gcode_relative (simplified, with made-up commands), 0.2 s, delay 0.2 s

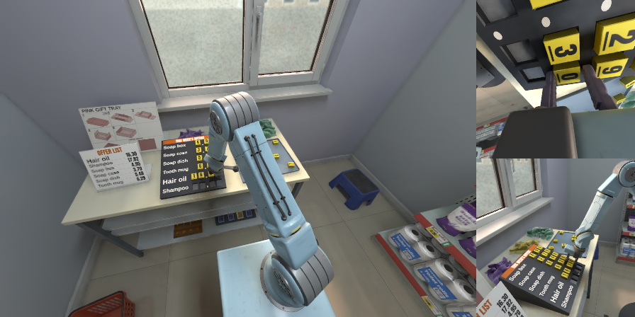R 549 165 52, 26 0 -97, 97 -1 26, 38. Camera 18 168 732, 67 -14 -73, -21 -98 0

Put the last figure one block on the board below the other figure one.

G91 G1 X-3.1 Y-0.3 Z11.0 A0.0 B0.0 C0.0 S37.9
